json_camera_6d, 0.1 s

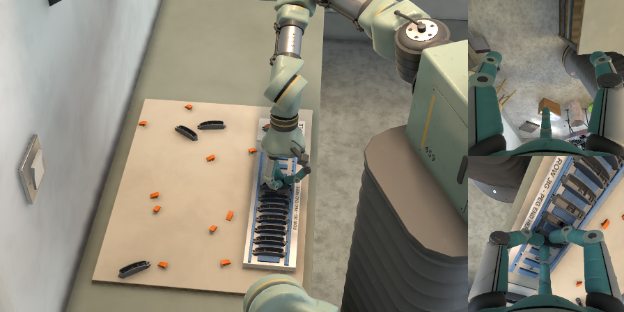R 106 60 1683, 0 84 54, -99 -6 9, 12, tips 0 -12 130, 14 6 133, -14 5 133. L 57 353 1066, 1 70 71, -31 -68 67, 142, tips 0 82 147, 71 -41 147, -71 -41 147. Base. Camera 2113, -1 -70 -71
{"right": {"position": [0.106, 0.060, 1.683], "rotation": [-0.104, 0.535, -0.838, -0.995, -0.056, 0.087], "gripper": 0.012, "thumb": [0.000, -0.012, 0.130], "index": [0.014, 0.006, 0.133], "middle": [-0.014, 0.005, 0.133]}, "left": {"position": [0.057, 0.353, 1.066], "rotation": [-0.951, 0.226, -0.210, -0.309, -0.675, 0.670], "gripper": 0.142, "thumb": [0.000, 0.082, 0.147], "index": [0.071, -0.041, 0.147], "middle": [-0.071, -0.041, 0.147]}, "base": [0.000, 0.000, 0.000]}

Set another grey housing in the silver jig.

{"right": {"position": [0.104, 0.064, 1.686], "rotation": [-0.101, 0.558, -0.824, -0.993, -0.101, 0.053], "gripper": 0.000, "thumb": [0.000, -0.012, 0.130], "index": [0.008, 0.004, 0.129], "middle": [-0.008, 0.004, 0.129]}, "left": {"position": [0.057, 0.353, 1.066], "rotation": [-0.951, 0.226, -0.210, -0.309, -0.676, 0.669], "gripper": 0.142, "thumb": [0.000, 0.082, 0.147], "index": [0.071, -0.041, 0.147], "middle": [-0.071, -0.041, 0.147]}, "base": [0.000, 0.000, 0.000]}
